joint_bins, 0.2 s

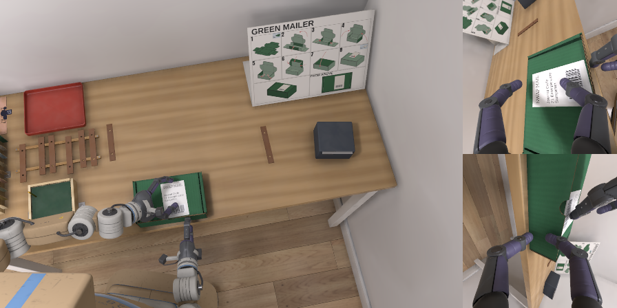R joints -3 25 -64 111 51 -34 5, 368 -142 41, 85 17 -50, 48 15 87, 20, tips 0 -20 146, 0 17 146. L joints 42 10 -75 93 -10 -52 103, 447 -77 106, 61 -52 -60, -78 -27 -56, 64, tips 0 42 146, 0 -38 147. Torso joints 555. Base. Camera 117 -313 1438, 34 5 -94, 15 -99 0

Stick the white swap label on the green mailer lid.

128 128 128 128 128 128 128 54 128 128 128 128 128 128 125 128 122 135 137 121 125 142 128 126 128 128 128 128 128 128 128 128
